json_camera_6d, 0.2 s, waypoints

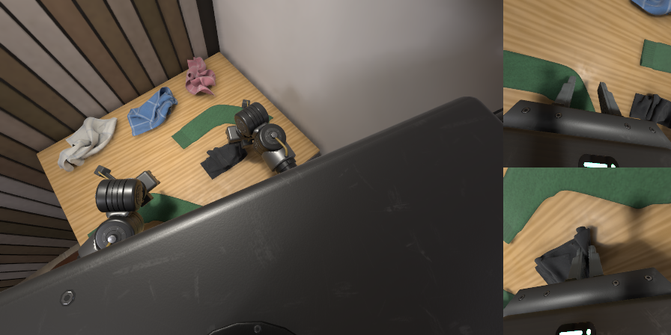R -45 -93 807, -22 19 96, 95 -20 25, 8. L -327 61 683, -21 0 98, 75 -64 16, 42. Base. Head -24 68. Camera 1572, 0 -38 -93
{"right": {"position": [-0.045, -0.093, 0.807], "rotation": [-0.242, -0.960, 0.140, 0.946, -0.202, 0.254], "gripper": 0.008}, "left": {"position": [-0.327, 0.061, 0.683], "rotation": [-0.625, -0.769, -0.133, 0.752, -0.639, 0.162], "gripper": 0.042}, "base": [0.000, 0.000, 0.000], "head": [-0.418, 1.185]}

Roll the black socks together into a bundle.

{"right": {"position": [-0.054, -0.092, 0.787], "rotation": [-0.303, -0.947, 0.105, 0.929, -0.270, 0.252], "gripper": 0.008}, "left": {"position": [-0.328, 0.061, 0.683], "rotation": [-0.625, -0.769, -0.134, 0.752, -0.639, 0.162], "gripper": 0.042}, "base": [0.000, 0.000, 0.000], "head": [-0.418, 1.185]}
